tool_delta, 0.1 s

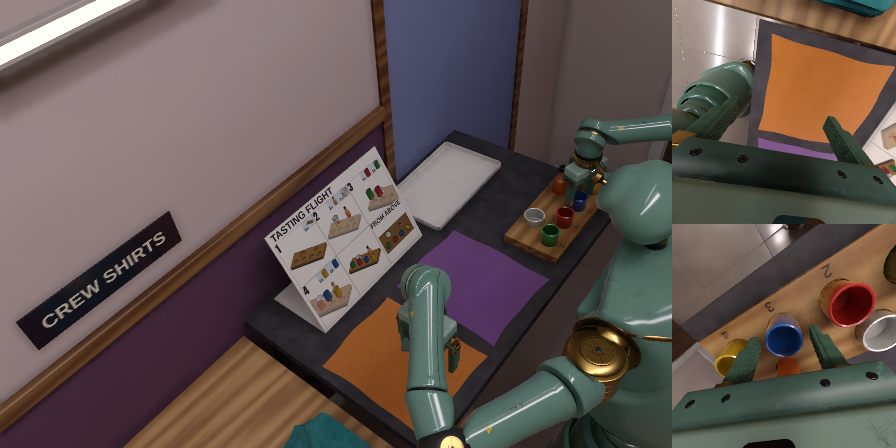R 532 1207 1270, -1 100 1, -86 0 -51, 64. L 57 1088 720, 0 100 -1, -74 1 67, 110. Base. Camera 1276, -9 69 71, 99 12 0

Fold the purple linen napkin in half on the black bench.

R504510466500500521500 L491498504 B500500500
